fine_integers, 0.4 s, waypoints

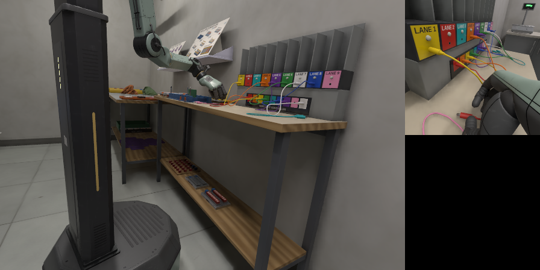R 600 -41 880, 50 -6 -86, -12 -99 0, 10, tips 22 35 129, 24 77 131, 8 53 89, -14 48 80. Base. Camera -312 -827 934, 69 69 -23, 72 -69 7
60030,-4075,87960,30002,-1744,8075,1018,2208,3540,12881,2353,7678,13088,774,5259,8938,-1355,4830,7950,0,0,0

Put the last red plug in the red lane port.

60707,-4725,85399,29999,-1749,8063,1030,2242,3514,12887,2315,7730,13069,778,5229,8904,-1359,4881,7995,0,0,3
